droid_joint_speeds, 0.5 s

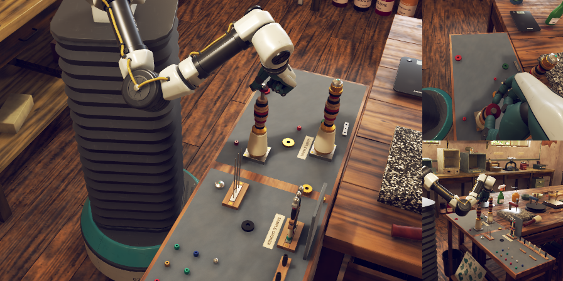R joints 24 47 108 81 -107 0, 407 -326 1091, -41 16 -90, 77 59 -25, 11, tips 17 28 107, 18 64 108, 7 43 68, -10 41 60, -21 40 55. Torso joints 451. Base. Camera 332 -1408 1895, -4 74 -67, 100 6 1

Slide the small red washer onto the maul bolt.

[-0.09, -0.04, -0.04, -0.08, 0.07, -0.09, 0.89, 0.001, -0.004, 0.002, 0.000, 0.008, 0.002, 0.000, 0.000, 0.000, 0.000, 0.000, 0.000, 0.000, 0.000, 0.000, 0.000, 0.000, 0.000, 0.000]
